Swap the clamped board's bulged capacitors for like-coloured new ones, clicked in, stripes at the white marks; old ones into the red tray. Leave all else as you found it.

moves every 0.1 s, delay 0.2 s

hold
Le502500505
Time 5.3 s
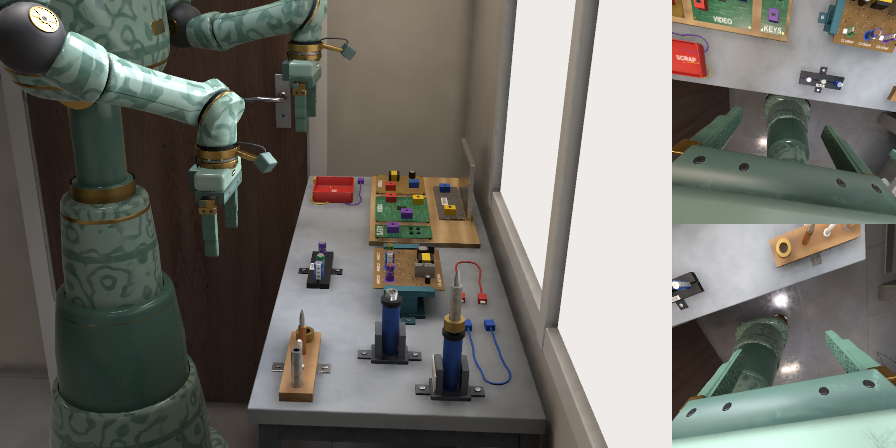C522 R452627544499600500486500401110e399539507 L485601635500600500487500401110e420557665

Le506500512
Le508500516
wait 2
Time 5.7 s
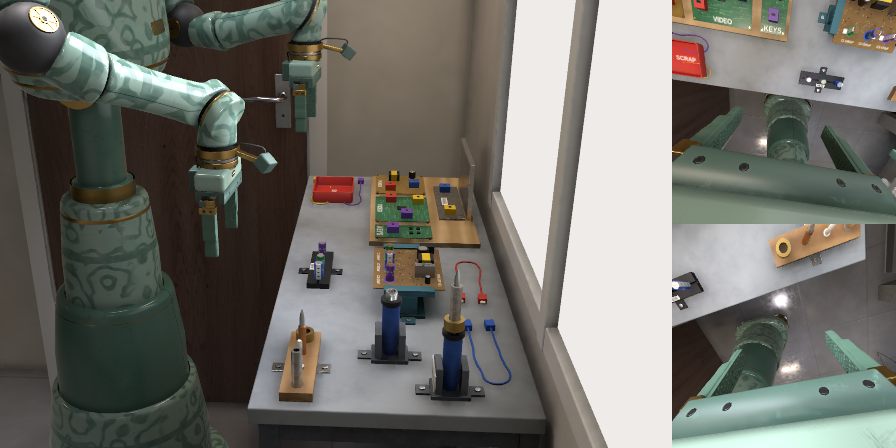C522 R452627544499600500486500401110e400539507 L485601635500600501487501401110e422557669

hold
hold
B500499495
B500497484
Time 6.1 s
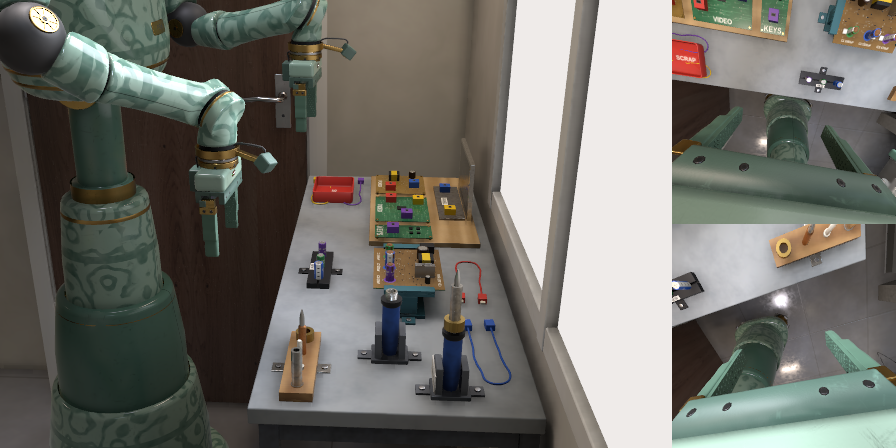C522 R452627544499600500486500401110e399539507 L485601635500600500487500401110e422557669

B500495471
L499499499 B500493459
B499491447
B499490438
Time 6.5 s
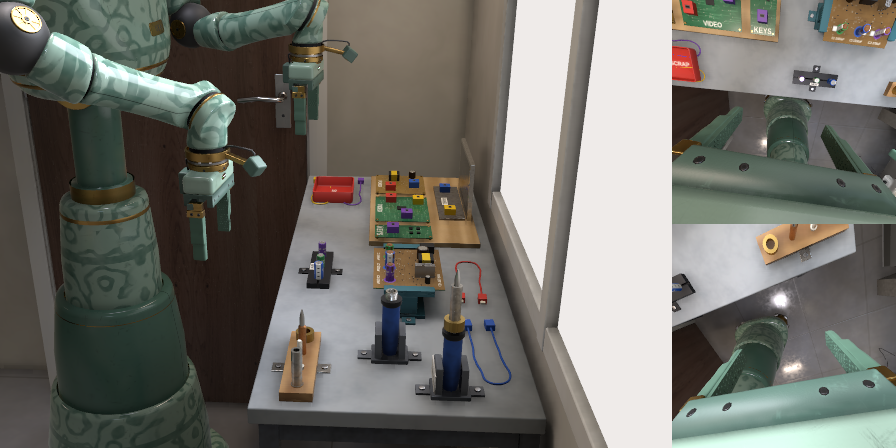C522 R446627537499600500479500402110e390539504 L486601626500600500479500402110e425557664

B499489431
B500488427
B499487423
B499487423
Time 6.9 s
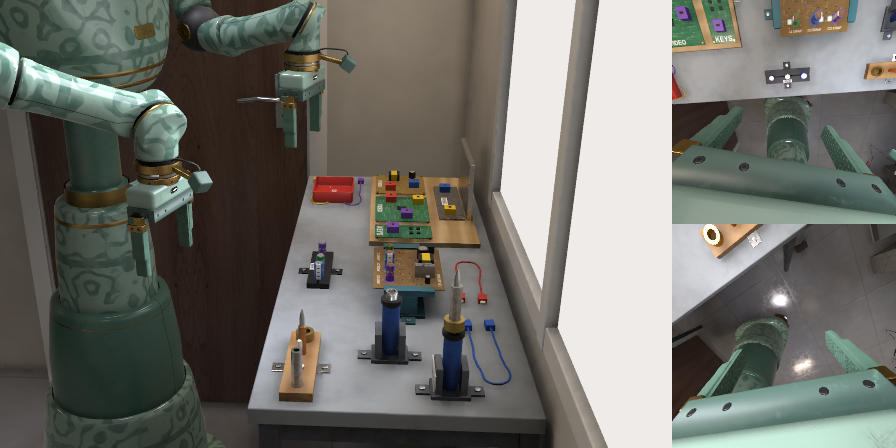C522 R427627522499600500460500409110e366539501 L484601600500600500460500408110e432557650

B499487425
R499499501 B499488431
B499490437
B500491445
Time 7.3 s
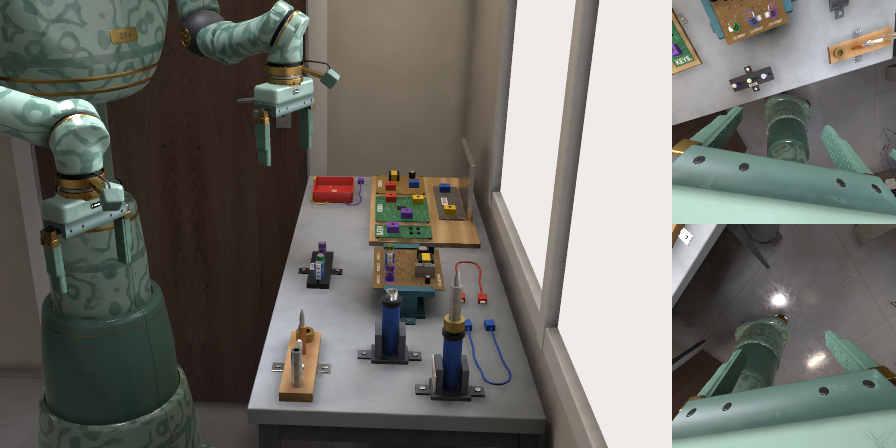C522 R403627509499600501441500420110e339539502 L476601573500600500441500419110e436557633

B500493456
B500495469
B500497482
hold
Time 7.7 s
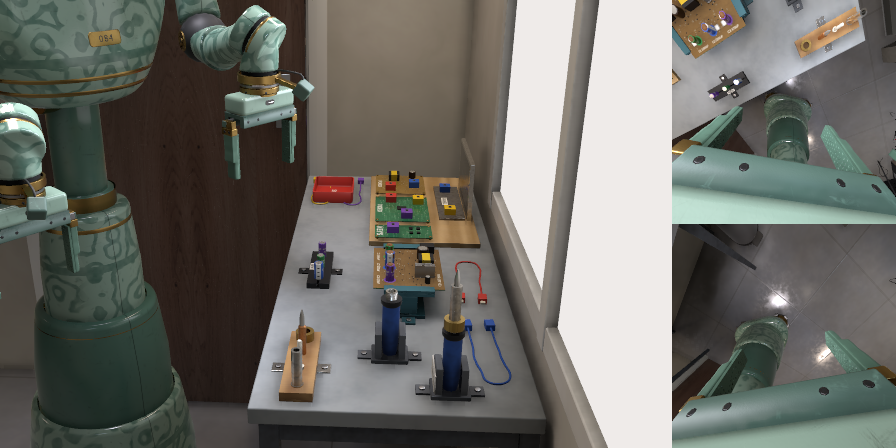C522 R387627504500600501430500428110e323539506 L468601558500600500431500428110e437557623

hold
hold
hold
hold
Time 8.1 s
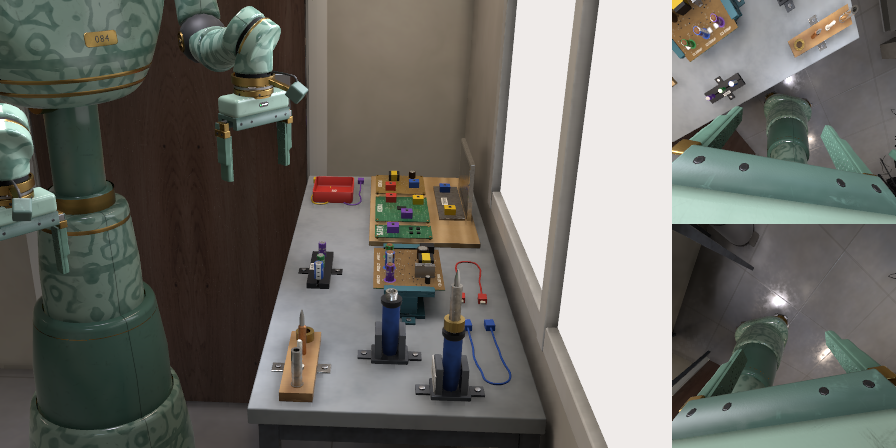C522 R386627504499600501429500429110e322539506 L467601557500600500430500429110e437557622

L510497507500496500460
L522494515500492500460
L534491523500488500460
L542490528500485500461
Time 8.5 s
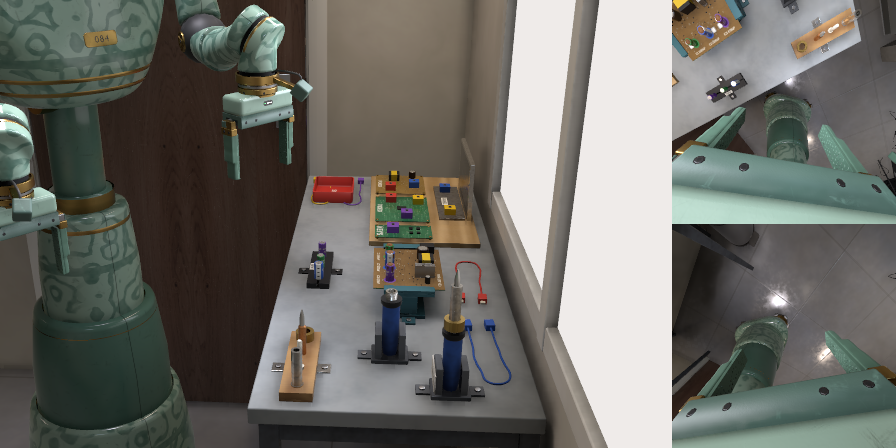C522 R386627504499600501429500429110e322539506 L472600560500600500434500425072e438557623

L545489530500484500500
L545488530500484500500e518497506
L545488529500484500500e521495506
L545488530500484500500
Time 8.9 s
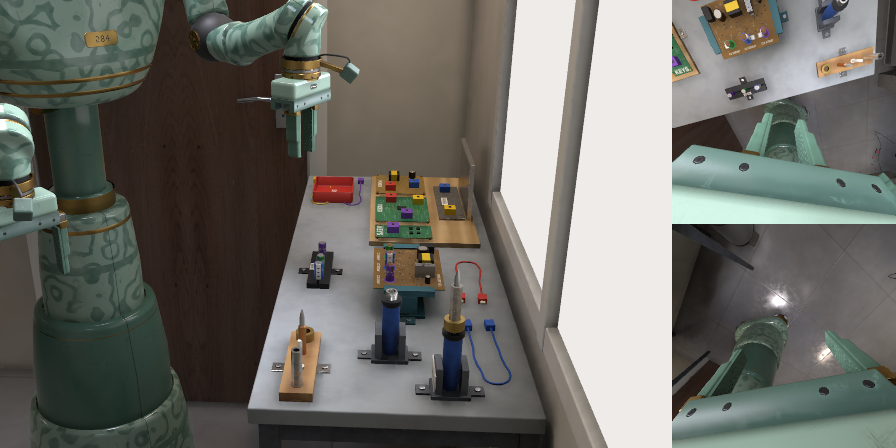C522 R386627504499600501429500429110e322539506 L490595572500600500453500412033e444556626

L546488530500484500500
L546489531501484499500
L545488530501484499500
L542489528500484499500
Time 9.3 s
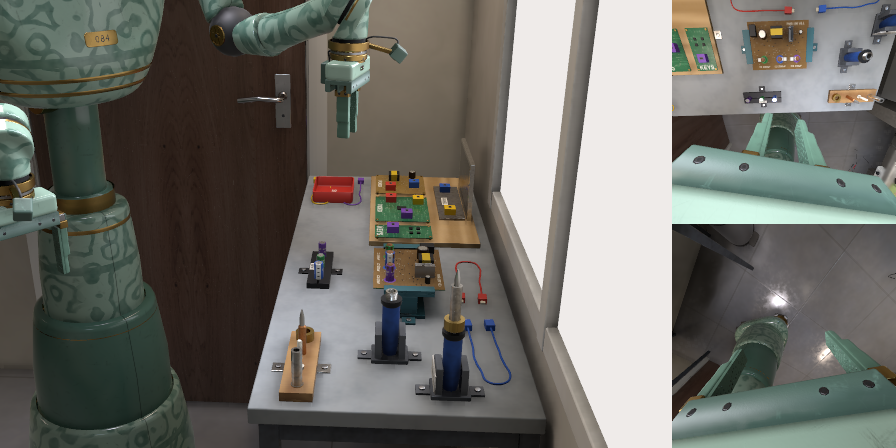C522 R386627504499600501429500429110e322539506 L510590585500600500475500403033e454553627

L534491523500487500500
L524494516500492500500
L512496508500496499500
hold
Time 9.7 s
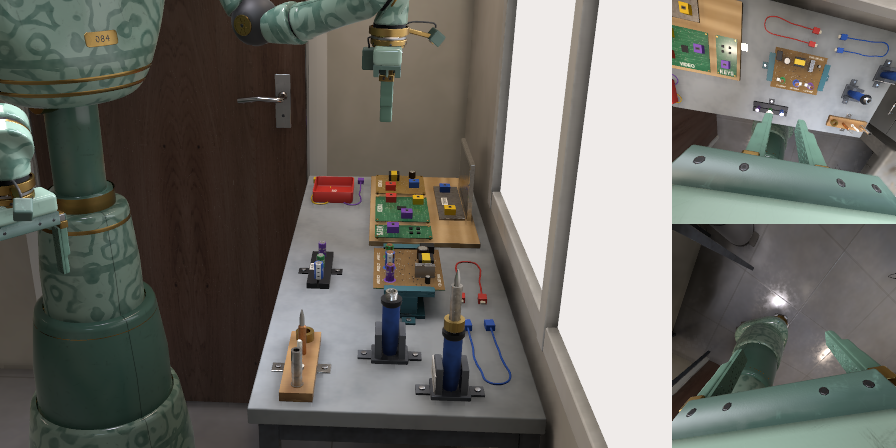C522 R386627504499600501429500429110e322539506 L525587595499600500494499400033e463549628

hold
hold
hold
R500502500 L500503501
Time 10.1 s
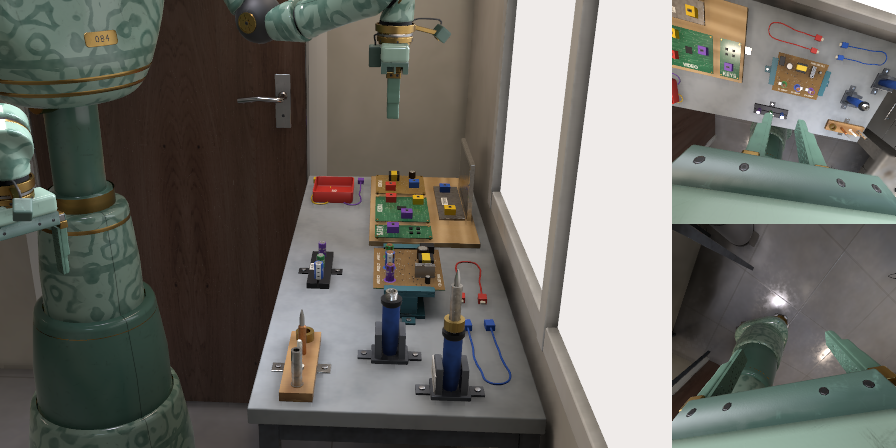C522 R386627504499600501429500429110e322539506 L525586595500600500495500400033e463548629

R500507500e499509502 L500508501e499508496
R500513501e498517502 L500513500e497515491
R499519501e498522502 L499518499e496520489
R499522499e500523502 L500521500e496521491
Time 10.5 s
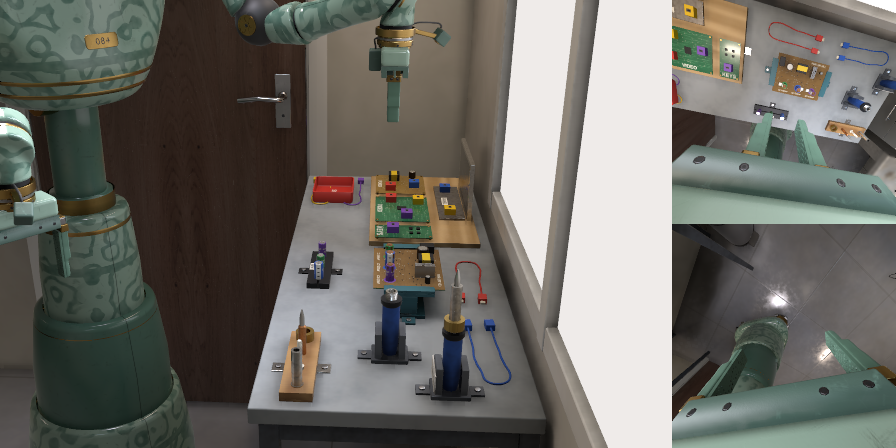C522 R386630504499600501429500429110e322543507 L526590595500600499495499400033e463552628

R500527500e501525503 L500527500e496522493
R500526500e501525503 L500526500e497522493
R500522500e500523502 L500522500e497521493
R500520500e499522501 L499520500e497521493
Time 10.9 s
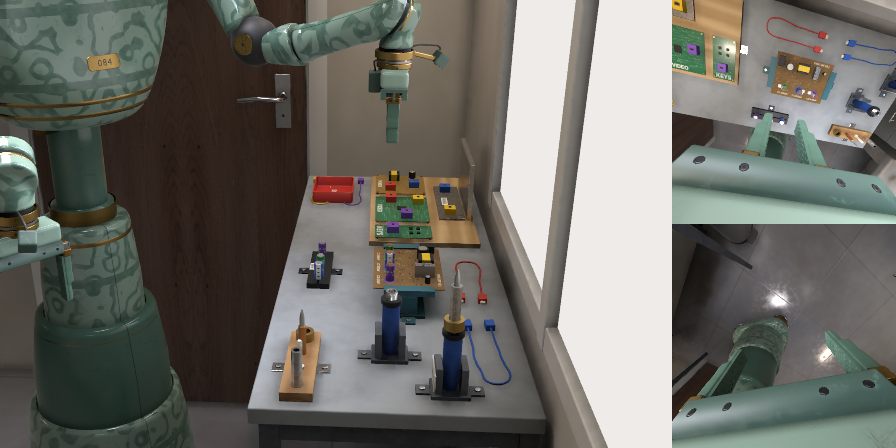C522 R386642504499600501429500429110e322553508 L526602595500600500495500400033e461561624

R500519500e499521500 L499519500e498520493
R499520501e499521500 L500520501e498520493
R500519501e499521500 L500519500e498520493
R500520501e500522501 L500520500e498521493
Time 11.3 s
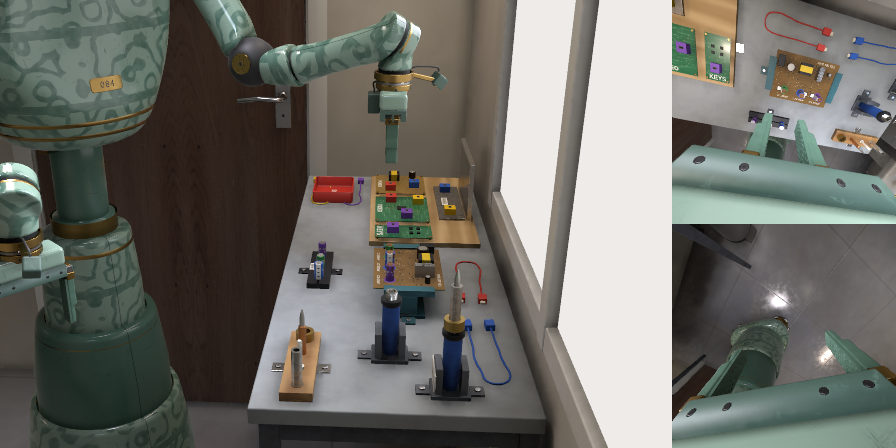C522 R386651504499600501429500429110e322562508 L526610595500600499495499400033e460570621

R500521500e500522501 L500521500501500500500e498520493
R500520500e500521500 L500520500e498520493
R500520500e500521500 L500520500e498520493
R500520500e499522500 L500520501e497521493
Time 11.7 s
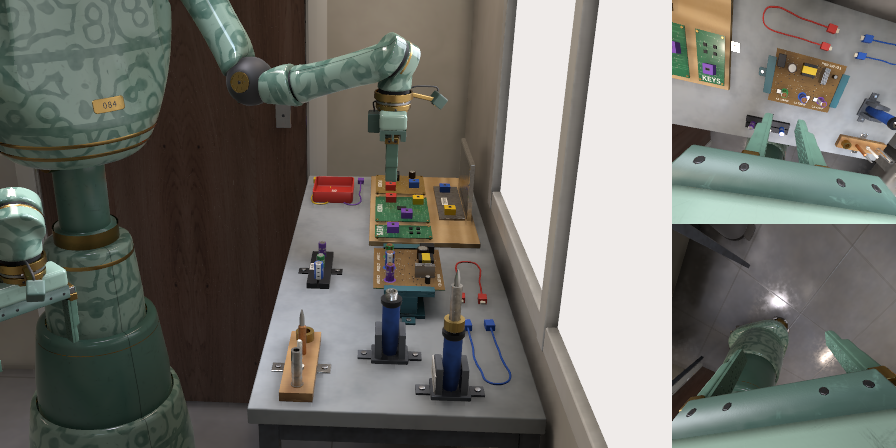C522 R386659504499600501429500429110e322572509 L526618595500600500495500400033e459578619

R500521500e500522501 L500521500e497521492
R499520500e499522500 L500520500e497520491
R499521500e499522500 L500520500e497520490
R500521500e500522500 L499520500e496520490
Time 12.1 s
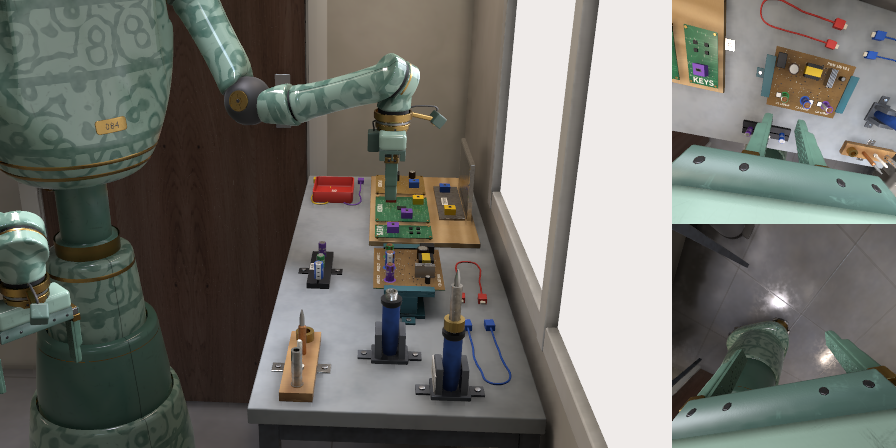C522 R386668504499600501429500429110e321581509 L526627595500600500495500400033e458587615

R500520501e500522500 L500520500e496519489
R500517500e499521500 L500517500e497518486
R500514500e497520499 L500514500e497516484
R500508500e498513499 L500508500e497508485
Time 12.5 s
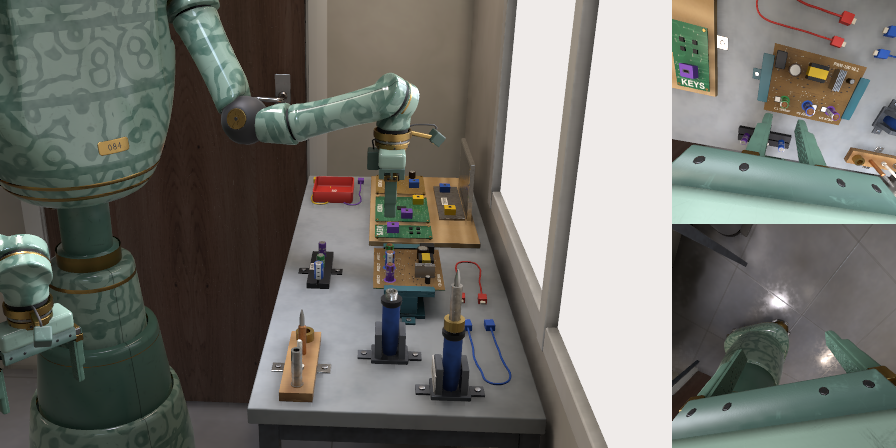C522 R386677504499600501429500429110e321590509 L526636595500600500495500400033e456595610

Re499505500 Le497501490
hold
hold
hold
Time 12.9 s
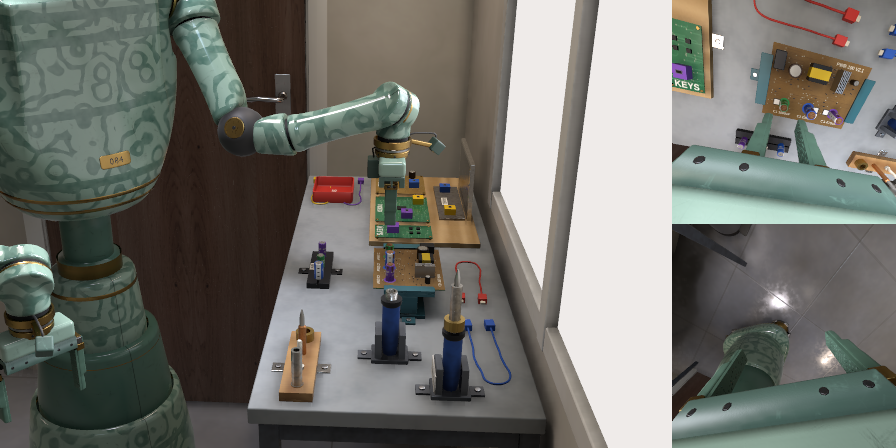C522 R386678504499600501429500429110e320594508 L526637595500600500495500400033e455597606

hold
L499512500
L499523500
L499529501
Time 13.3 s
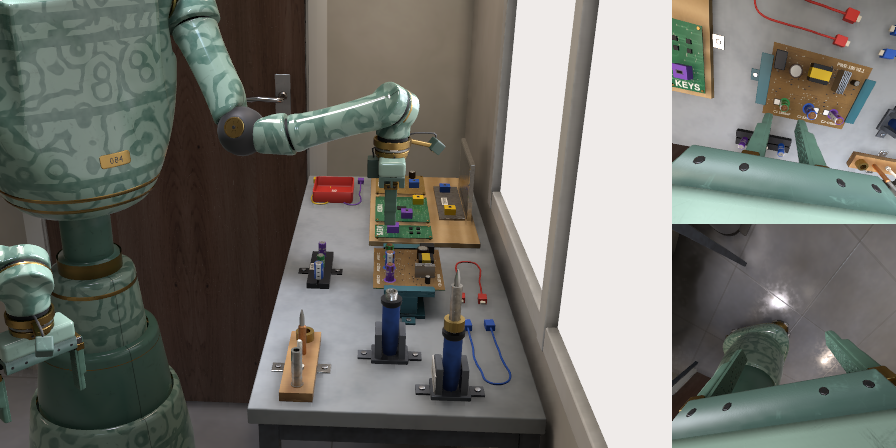C522 R386678504499600501429500429110e320594509 L526639595500600500495500400033e455598607

L499529500
L499525500
L500519500
L500512501
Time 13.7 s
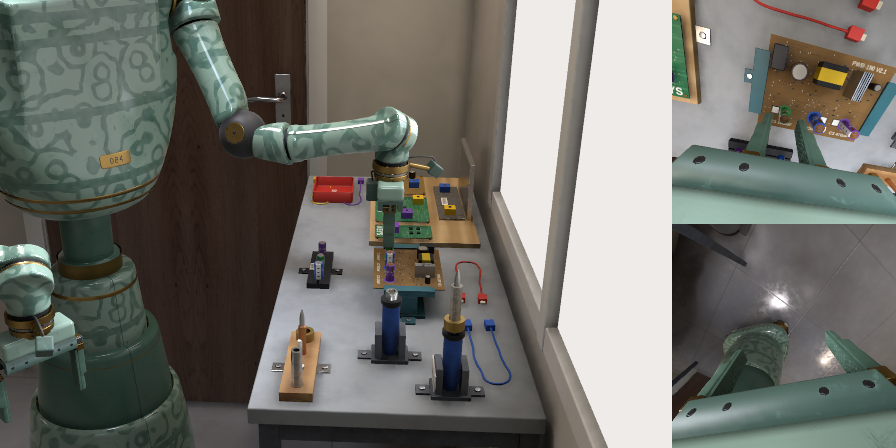C522 R386678504499600501429500429110e320594509 L525651595500600501495501400033e455601612

hold
hold
L499499500500500500467
hold
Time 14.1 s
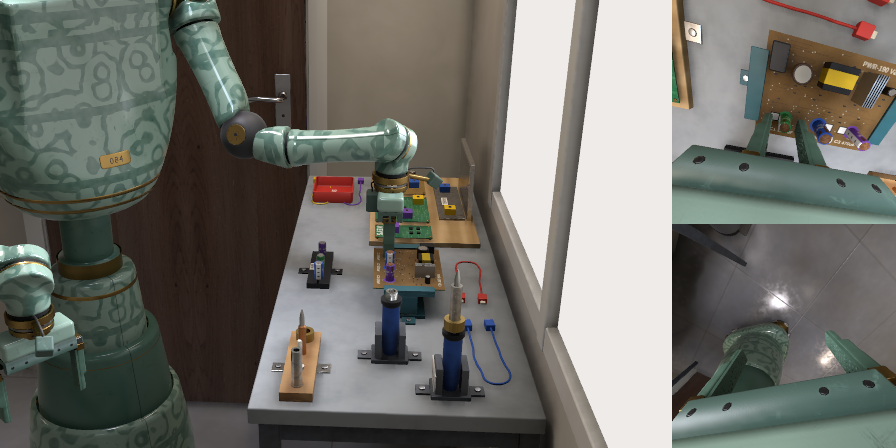C522 R386678504499600501429500429110e320594509 L525654595500600500495500400033e456601614

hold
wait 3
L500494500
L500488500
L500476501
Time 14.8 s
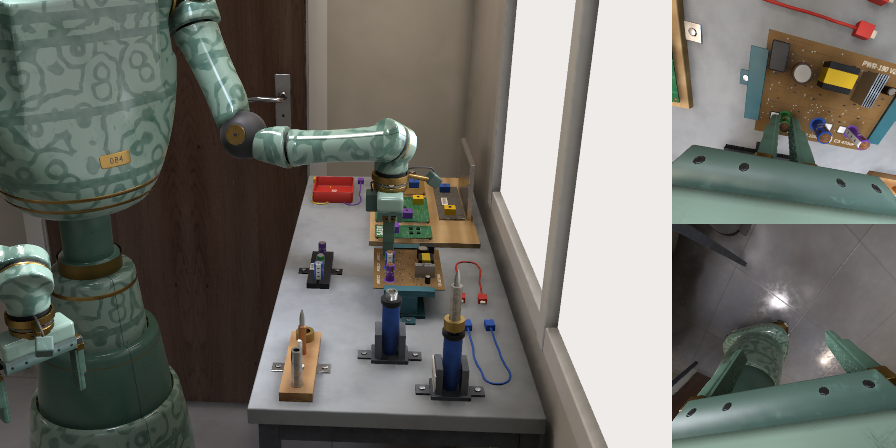C522 R386678504499600501429500429110e320594509 L525654595500600500495500400015e455601614

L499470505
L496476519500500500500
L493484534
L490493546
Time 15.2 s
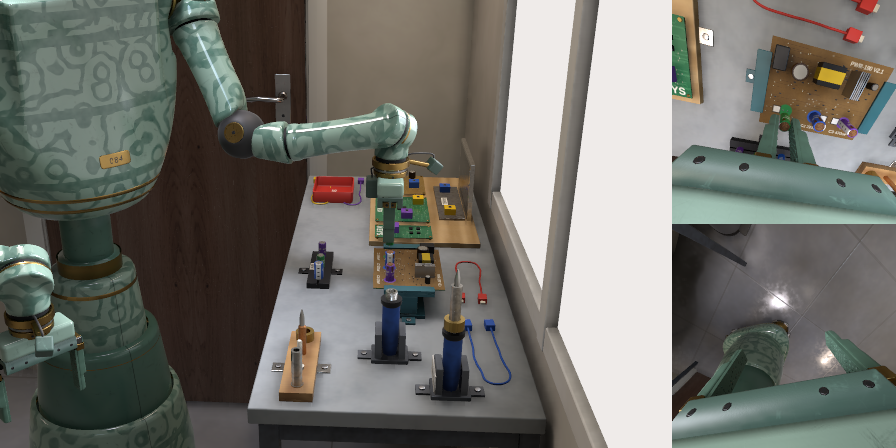C522 R386678504499600501429500429110e320594509 L525645597500600500495500400016e454600610

L490498551e492511517
L490500553
L489501554
L489501554
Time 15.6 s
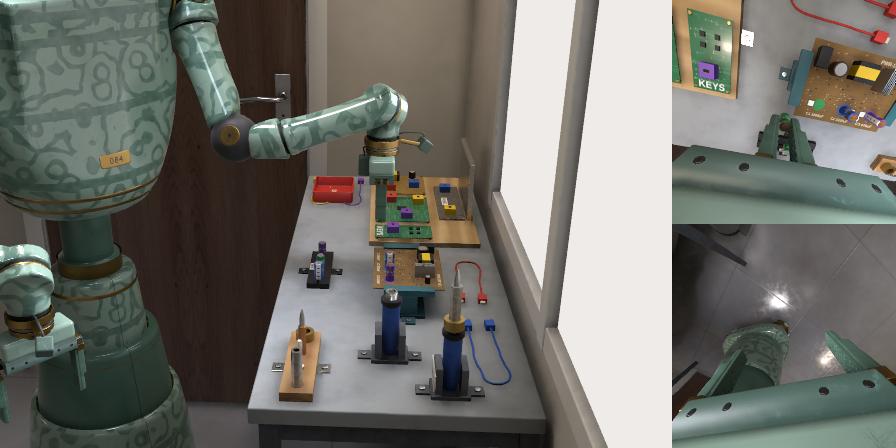C522 R386678504499600501429500429110e320594509 L521642616500600500495500400015e450604615

L489500554
L489500554
L489500554e499506524
L490500553e500506527
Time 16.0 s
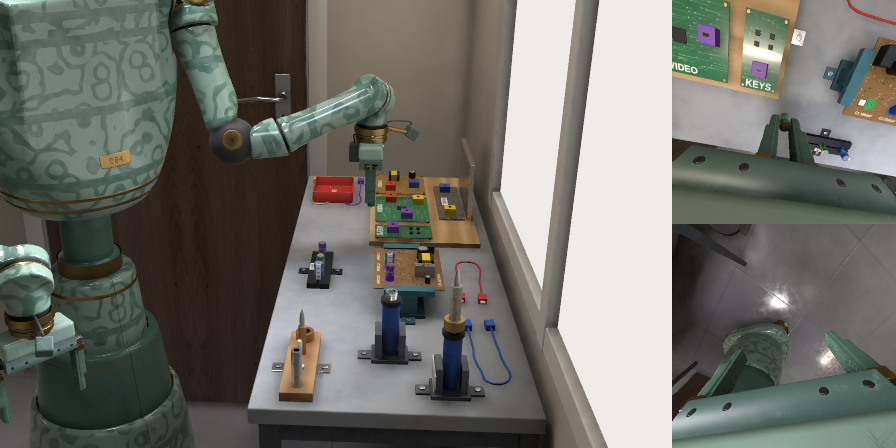C522 R386678504499600501429500429110e320594509 L517642639500600500495500400015e449607623

L489500553
L489500553
L490499552
L490500552
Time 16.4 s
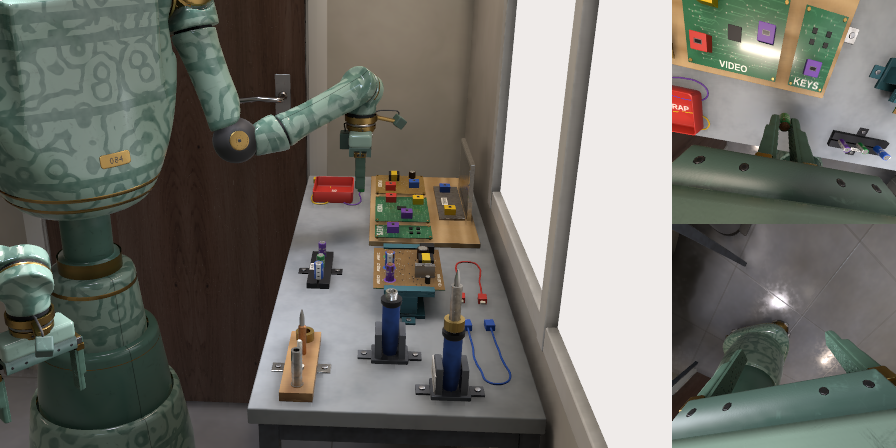C522 R386678504499600501429500429110e320594509 L512642662500600500495500400015e450609634

L489500553
L489500553e498499537
L489500553e496498540
L489499553
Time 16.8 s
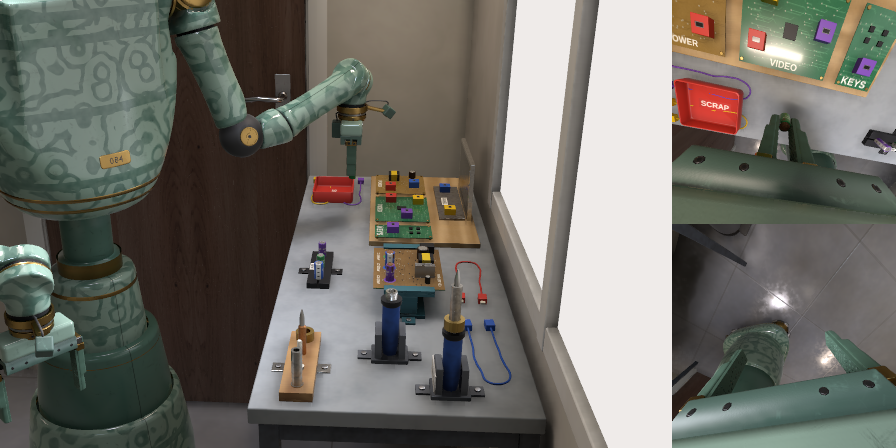C522 R386678504499600501429500429110e320594509 L508642684500600500495500400015e450609648

L489500552
L489501553
L489505551
L491517543
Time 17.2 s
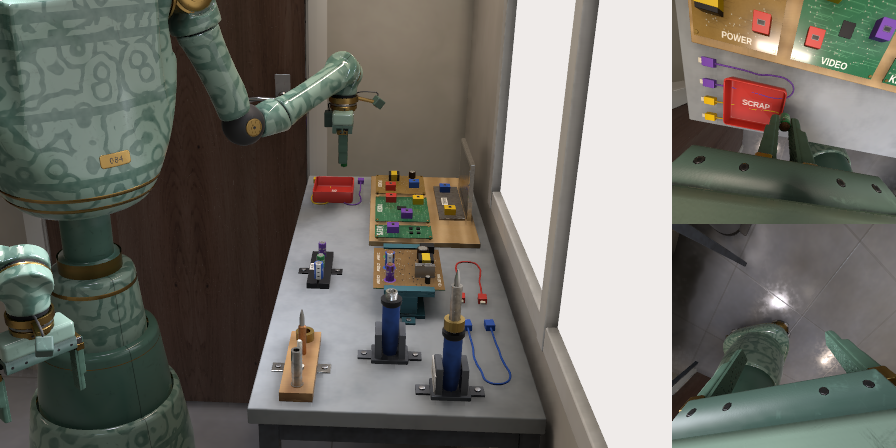C522 R386678504499600501429500429110e320594509 L503643707500600500495500400015e449606665

L493530531
L496532517
L498525506
L499514500
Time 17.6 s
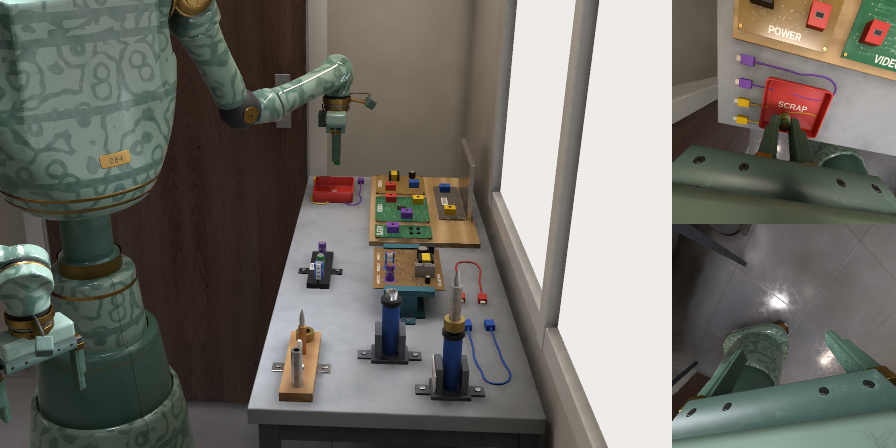C522 R386678504499600501429500429110e320594509 L500651723499600500495500400015e444602678

hold
hold
hold
L501508496
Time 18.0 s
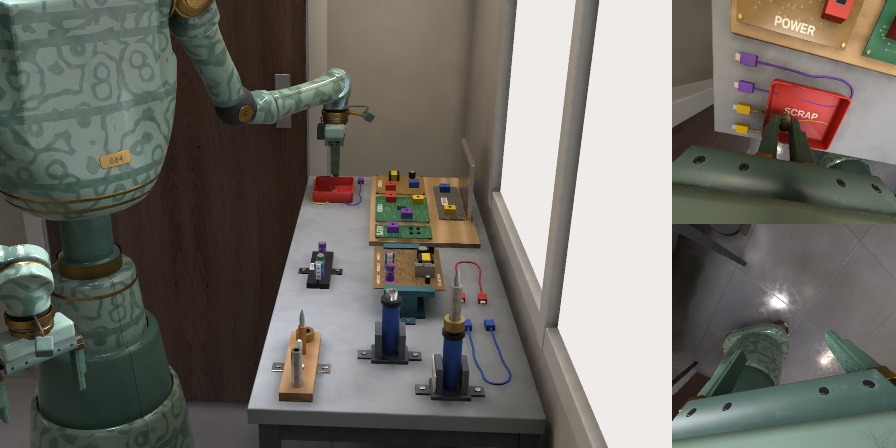C522 R386678504499600501429500429110e321594509 L500656724500600500495500400015e443603678

L501515492
L501518493
L500516497500500500516
L500510500
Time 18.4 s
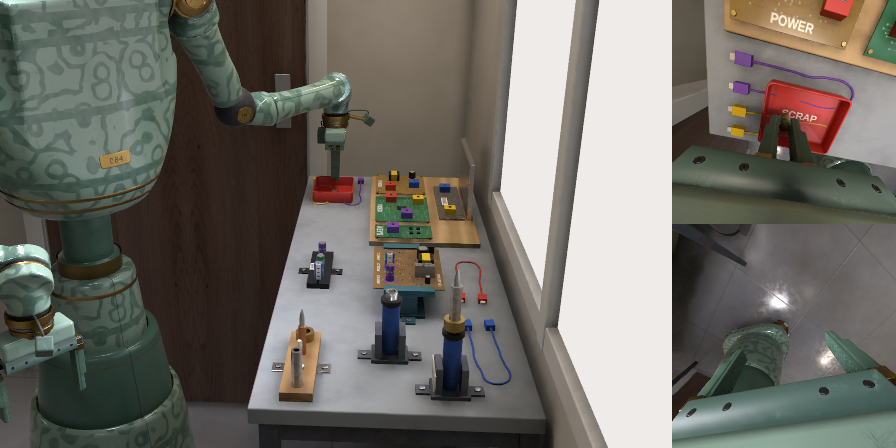C522 R386678504499600501429500429110e321594509 L500660722500600500495500400015e443603677

L500503500
hold
hold
hold
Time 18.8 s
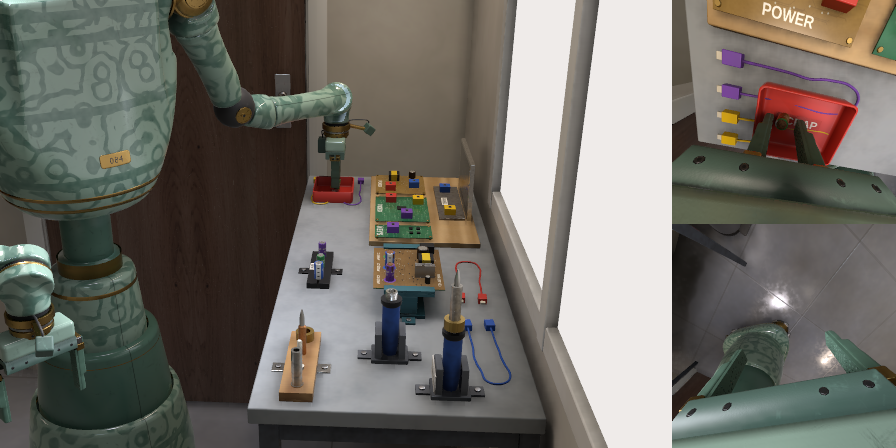C522 R386678504499600501429500429110e321594509 L500664721500600500495500400031e443603677

hold
hold
hold
hold
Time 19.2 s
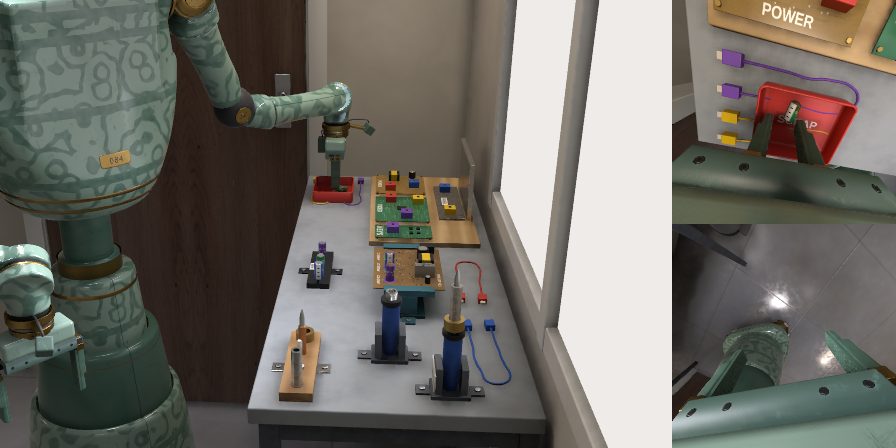C522 R386678504499600501429500429110e321594509 L500664721500600500495500400031e443603677

hold
hold
L500498500
L500487500
